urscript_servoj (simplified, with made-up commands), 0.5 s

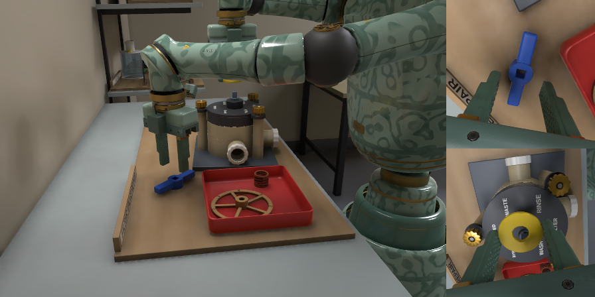R joints 108 15 -86 91 -124 118 126, 493 -22 207, -1 -1 -100, -100 -2 1, 48. L joints 90 18 -82 53 113 -106 -68, 644 167 69, -1 -1 -100, -70 72 0, 47. Torso joints 251. Base. Camera 621 858 372, -11 -92 -37, -99 12 -2
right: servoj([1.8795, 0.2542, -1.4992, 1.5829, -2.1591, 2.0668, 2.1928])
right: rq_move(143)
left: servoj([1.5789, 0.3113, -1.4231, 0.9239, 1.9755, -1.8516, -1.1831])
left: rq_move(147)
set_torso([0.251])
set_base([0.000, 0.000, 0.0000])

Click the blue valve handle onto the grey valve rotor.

right: servoj([1.8673, 0.1755, -1.4809, 1.5263, -2.1821, 2.0740, 2.3241])
right: rq_move(166)
